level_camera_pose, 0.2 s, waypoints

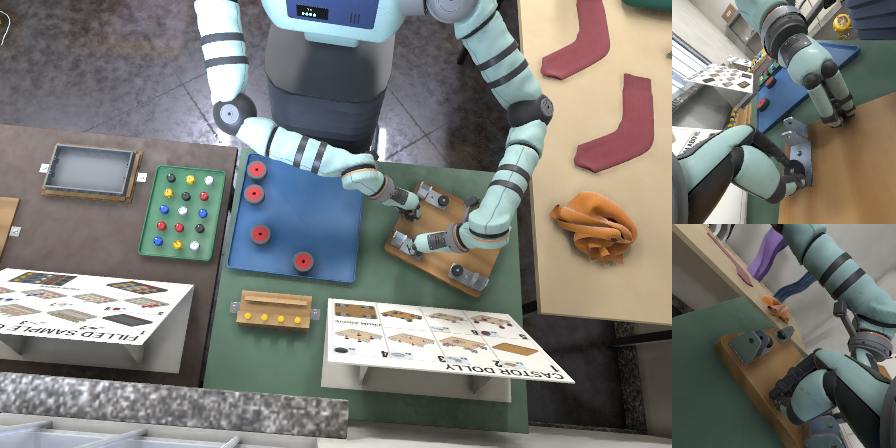R 239 1039 389, 25 96 -10, 91 -27 -32, 0, tips 8 36 100, 18 38 104, 2 42 104. L 258 1028 292, 0 100 0, 99 0 11, 9, tips 18 -24 104, 13 -55 105, 6 -37 57. Base. Camera 1065, 6 94 32, 100 -6 0
R560760347525596490591473468000t500500500i500500500m500500500 L565757323500600500599500511009t500500500i500500500m500500500 B500500500

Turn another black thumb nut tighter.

R559763348524597491591474466000t500499499i500501500m500499502 L565757323500600500571500430000t499489496i502512496m500500499 B500500501
